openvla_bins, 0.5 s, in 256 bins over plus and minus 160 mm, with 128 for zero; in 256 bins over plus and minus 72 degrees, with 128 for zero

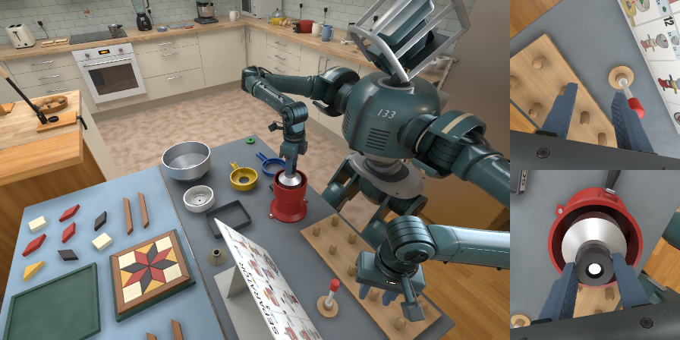R 127 -8 890, 3 77 64, 48 -57 67, 37. L 261 275 556, 2 77 64, -96 -17 23, 38. Base. Camera 779, -4 -77 -64

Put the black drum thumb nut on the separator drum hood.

128 128 128 128 145 142 64 128 128 128 128 128 128 87 128 128 128
